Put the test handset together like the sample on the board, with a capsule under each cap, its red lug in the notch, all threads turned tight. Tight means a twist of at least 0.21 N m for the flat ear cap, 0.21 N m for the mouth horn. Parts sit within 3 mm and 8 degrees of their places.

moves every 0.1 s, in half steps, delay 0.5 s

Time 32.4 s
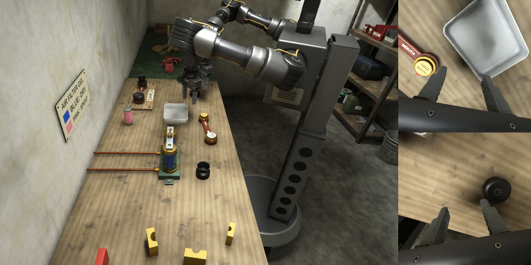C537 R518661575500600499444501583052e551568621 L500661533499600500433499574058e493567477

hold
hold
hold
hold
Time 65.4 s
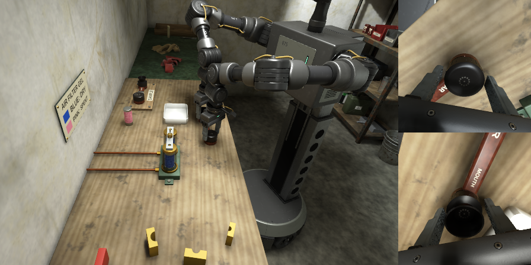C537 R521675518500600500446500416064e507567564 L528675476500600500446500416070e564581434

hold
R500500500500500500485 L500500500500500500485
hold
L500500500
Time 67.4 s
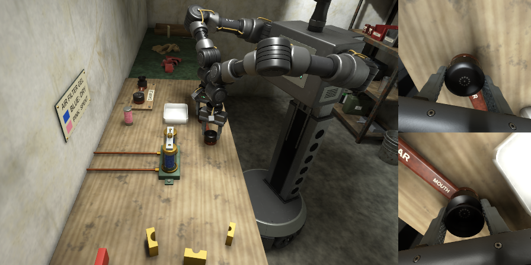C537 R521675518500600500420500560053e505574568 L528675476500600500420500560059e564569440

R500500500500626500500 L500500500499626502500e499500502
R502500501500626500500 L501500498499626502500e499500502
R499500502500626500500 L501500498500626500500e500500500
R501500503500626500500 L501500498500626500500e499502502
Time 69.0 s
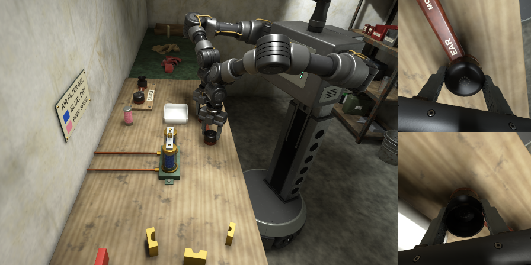C537 R521675518500600500588500452053e503582571 L528675477500600500588500452059e564568442

hold
R501498498500474500500 L500500500500472500500
R501498498500426500500e503486495 L500500500500426500500
R501500498500390500500 L500500500500390500500
R500500500500378500500 L500500500499378502500
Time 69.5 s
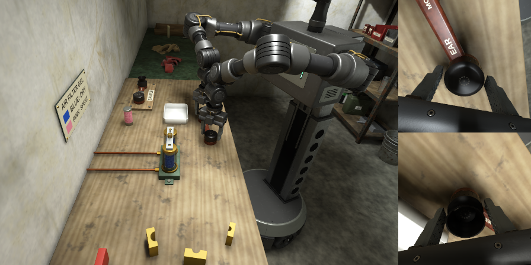C537 R521675519500600500588500452064e503582571 L528675476501600500588499452070e564568442

R500498500500374500500e503482495 L500500500499374502500
R502500501500374500500 L500500500500374500500
R502500501500374500500 L500500500500374500500
R500500500500374500500e504482491 L500500500500374500500
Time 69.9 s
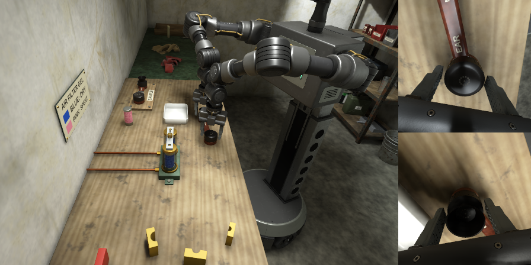C537 R521675518500600500600500493064e503580570 L528675476501600500600499493070e564572439

R498500499500376500500 L500500500500376500500
R500500500500374500500 L500500500500376500500e500510496
R500498500499374502500 L502500501500374500500
R500498500499374502500 L501498503499376502500e500496500
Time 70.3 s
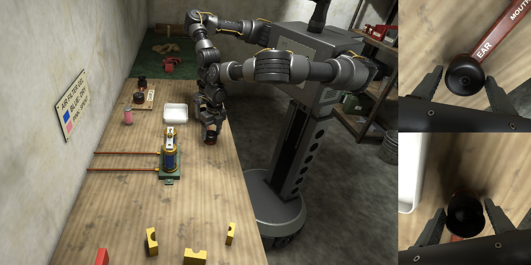C537 R521675518501600500568500573064e504577569 L528675476500600500568500574070e564578435

R502500501500376500500 L502502501500376500500e500498500
R500500500500374500500 L500500500500374500500e499496502
R500500500500374500500 L500500500500374500500e500496500
R500500500500376500500 L500500500500376500500e500500500
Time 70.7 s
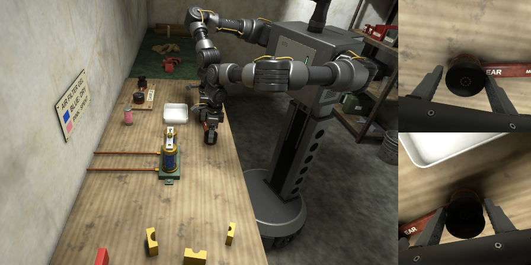C537 R520675518500600500486500599064e505573567 L528675476500600500486500599070e564582434

R502500501500374500500 L500500500500374500500e500502500
R500498500500376500500 L500498500500376500500e500500500
R501500498500374500500e502494496 L500500500500374500500e501494503
R500500500500376500500e499504502 L500500500500376500500e500502500
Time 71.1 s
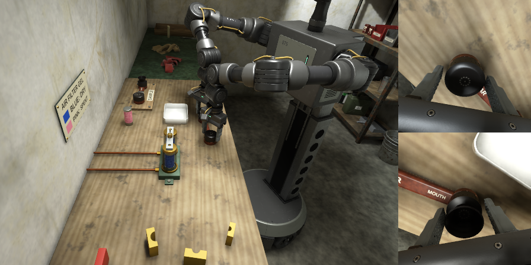C537 R520675518500600500415500552064e506570566 L528675476500600500415500552070e564582434

R500500500500376500500 L500498500500376500500e500500500
R499500502500376500500 L502500501500376500500e500502500
R500498500500402500500e500500500 L502500501500402500500e500498500
R501498498500448500500 L502500501500448500500
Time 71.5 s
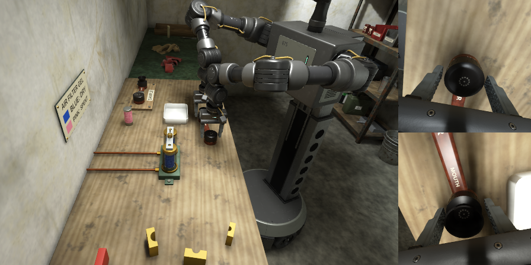C537 R521675518500600500406500466064e507568565 L528676476500600500406500466070e564582434

R500500500 L500500500
hold
hold
R502500501500500500485 L500500500500500500485
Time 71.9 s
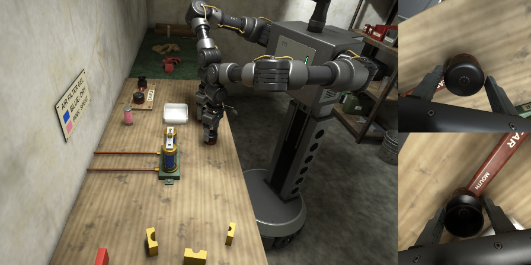C537 R521675518500600500461500408064e507567565 L528675476500600499461499408070e564582434

hold
hold
hold
hold
hold
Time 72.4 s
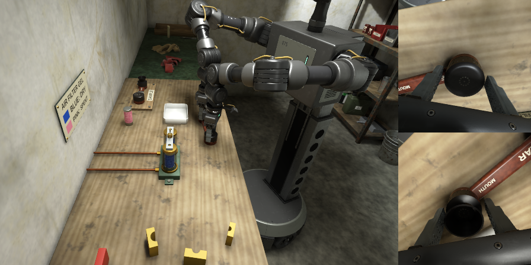C537 R520675518500600500467500406064e506568565 L528676476500600499467499406070e564582434

R500500500500510500494 L500498500500508500494
R500500500500550500500 L500500500500550500500
R500500500500594500500 L500500500500594500500e500474509
R500500500500618500500 L502500501500618500500
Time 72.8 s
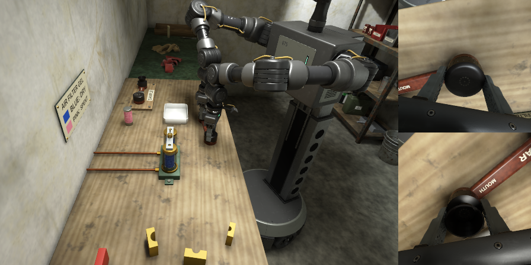C537 R521675518500600500467500405053e506568565 L528676476500600499467499406059e564582434

R500500500500626500500 L502500501500624500500
R499500497500624500500e496514505 L500500500500624500500e500468513
R499500497500626500500 L501500498501626498500
R501500498500624500500 L500500500500624500500
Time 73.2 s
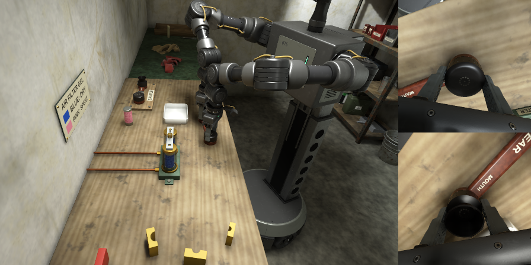C537 R521675518500600500439500421053e506569566 L528676476500600500439499421059e564580435

R500500500500624500500e497514505 L500500500500624500500e498472521
R500500500500624500500 L500500500500626500500e499480515
R500500500500624500500 L500500500498624499500
R500500500500626500500 L502500501500624500500e500496504
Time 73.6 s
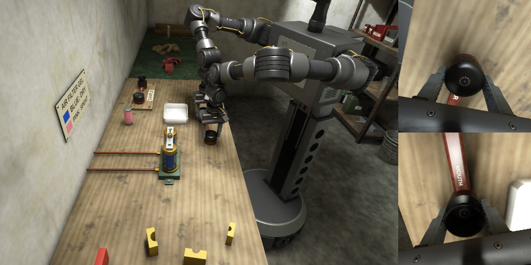C537 R521675518500600500400500498053e505573567 L528676476500600500400500498059e564573438

R500500500500624500500 L503500499500624500500e500506496
R500500500500626500500 L501500498498626499500
R500500500500626500500e497512505 L499500497498626499500e499500502
R502500501500624500500 L500500500499624502500e500506496
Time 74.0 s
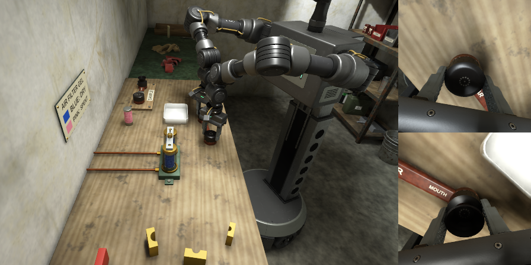C537 R521675518500600500435500576053e504576568 L528676476500600500435500576059e564569441

R500500500500622500500 L501500498499622502500e500502500
R500500500500612500500 L501500498498612499500e500496504
R501500503500600500500 L501500498498600499500e500500500
R499500502500582500500 L501500498500582500500
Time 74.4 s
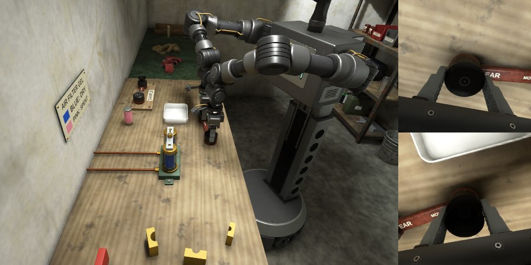C537 R521676518500600500517500599053e504579570 L528676477500600501517499599059e564569441

R499500502500568500500e500496500 L503500499500568500500e501494503
R497500501500554500500e502482496 L503500499499554502500e501500498
R497500501499542502500 L504498500500542500500
R496500498499526502500 L505498503500524500500
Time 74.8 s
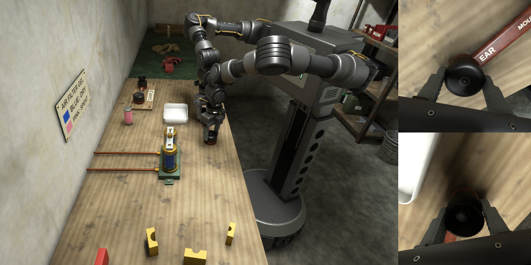C537 R521676518500600500582500557053e503582570 L528676477500600501582499557059e564569441

L505500507501512498500
L505500507501508498500
hold
R494500495499504502500
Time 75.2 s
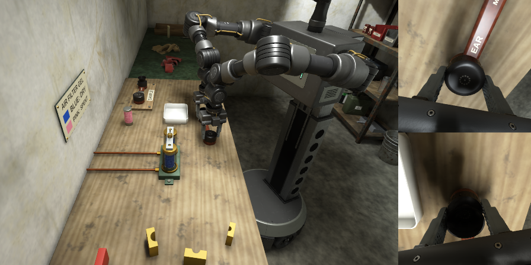C537 R521676519501600500597499524053e503580570 L527676476499600500597500523059e564569441

hold
hold
R495500496499504502519 L505498507501506498519
hold
hold
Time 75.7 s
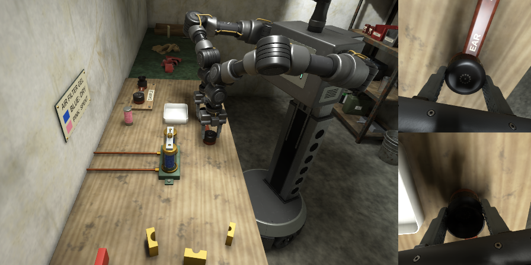C537 R521676519501600500598499519053e503580571 L527676476500600500598500520059e564569441

hold
R500496500 L500498500
R500484500 L500484500
R500466500 L500466500
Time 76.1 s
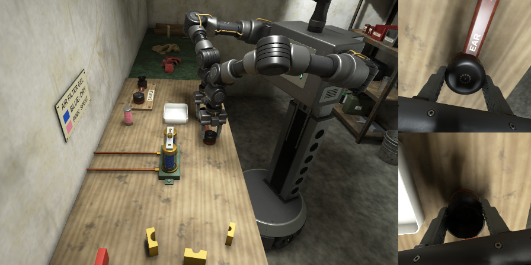C537 R521676519501600500598499519057e503580570 L528676476500600500598500519071e564569441

R502444501 L502444501
R502428501e511430505 L502428501
R501414498e519410503 L500414500
R501408498e520416510 L500408500
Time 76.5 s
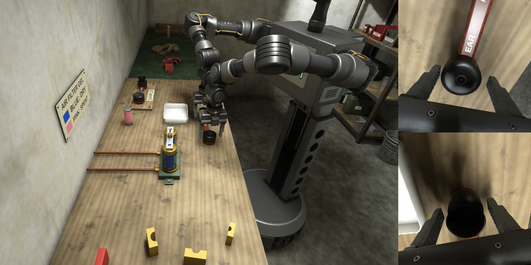C537 R521675518500600500598500518072e503579570 L528675476501600500598499518078e564568441

R500412500e519432516 L501412498
R501426503e517446515 L500426500500500500500
R499446502 L502446501
R500464500 L501464503
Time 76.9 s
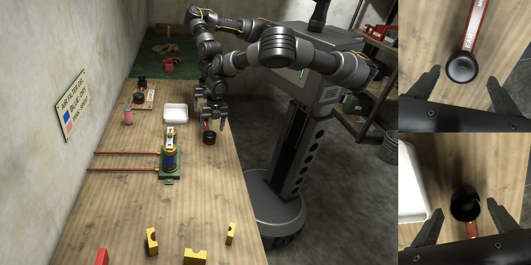C537 R520663518500600500598500518072e505567572 L528663476500600500598500518078e567558440

R501482498 L500484500
hold
hold
L500500500
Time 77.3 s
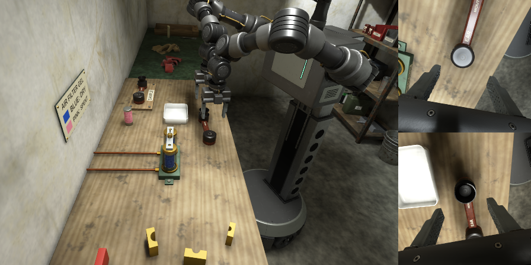C537 R521646518500600500598500518072e509555575 L528647476500600500598500518078e572547440

hold
hold
hold
hold
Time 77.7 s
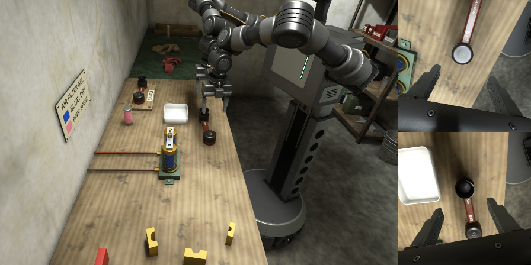C537 R521643518500600500598500518072e510553575 L528643476500600500598500518078e573546440

hold
hold
hold
hold
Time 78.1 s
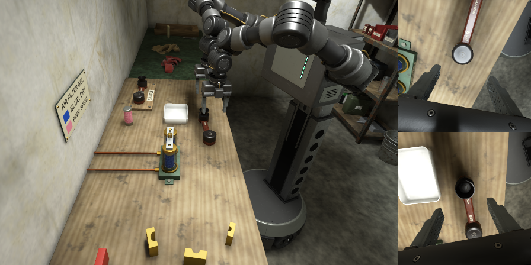C537 R521643518500600500598500518072e509553575 L528643477500600500598500518078e573546441

hold
hold
hold
hold
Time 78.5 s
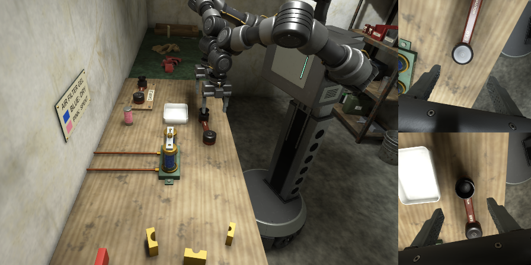C537 R521643518500600500598500518072e509553575 L528643476500600500598500518078e573546441

done
